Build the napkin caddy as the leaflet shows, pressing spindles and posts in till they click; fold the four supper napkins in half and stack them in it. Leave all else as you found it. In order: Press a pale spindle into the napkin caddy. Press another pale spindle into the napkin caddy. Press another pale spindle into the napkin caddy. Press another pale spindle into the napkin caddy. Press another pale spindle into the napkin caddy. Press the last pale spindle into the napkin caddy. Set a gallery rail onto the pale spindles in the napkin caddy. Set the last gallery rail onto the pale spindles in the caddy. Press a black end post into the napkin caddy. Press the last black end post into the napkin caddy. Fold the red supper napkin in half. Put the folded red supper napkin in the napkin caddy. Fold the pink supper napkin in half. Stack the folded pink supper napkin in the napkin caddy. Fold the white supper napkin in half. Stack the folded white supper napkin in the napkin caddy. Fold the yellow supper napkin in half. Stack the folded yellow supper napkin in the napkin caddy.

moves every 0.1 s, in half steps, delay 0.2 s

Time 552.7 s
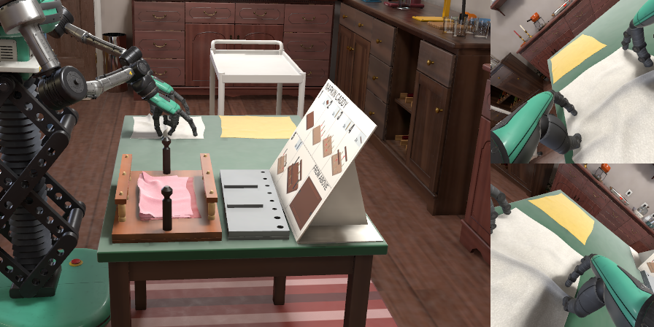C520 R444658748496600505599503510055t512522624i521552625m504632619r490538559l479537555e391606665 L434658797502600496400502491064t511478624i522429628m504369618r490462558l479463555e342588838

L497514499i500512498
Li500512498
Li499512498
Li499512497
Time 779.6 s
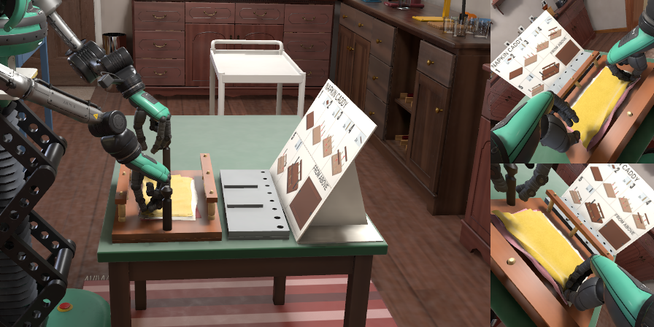C520 R451650587492600499592508538000t514535624i520550623m505550622r490538559l479537555e383556532 L446631633495600498403495523012t511473624i521446625m504446625r490462558l479463555e396600719

R510510497
R510510497
hold
R512508496
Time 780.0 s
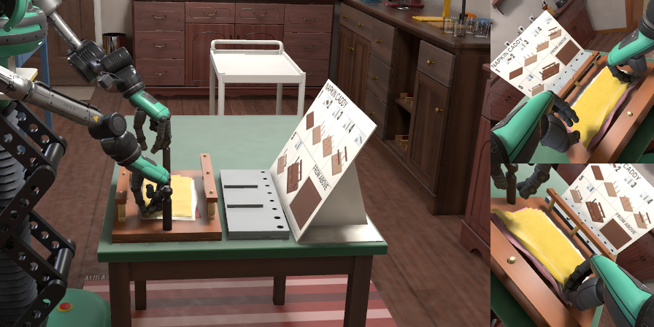C520 R450651588492600499592508538000t514535624i520550623m505550622r490538559l479537555e383557532 L446631633495600498403495523012t511473624i521446625m504446625r490462558l479463555e396600719

R512510496
hold
hold
R510504497 L504502500
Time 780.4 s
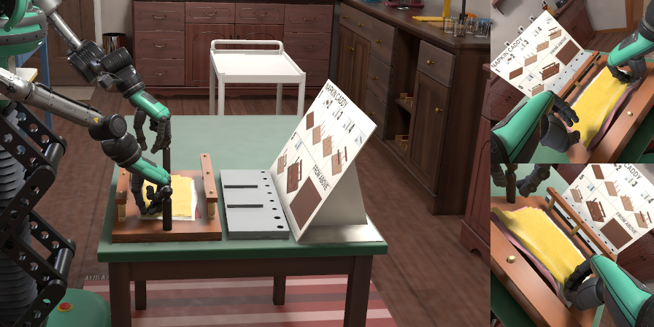C520 R451652588492600499592508538000t514535624i520549623m505550622r490538559l479537555e383558532 L446631633495600498403495523012t511473624i521446625m504446625r490462558l479463555e396600719

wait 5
R510502497
R509496495
R511490495
R512484496 L502504499
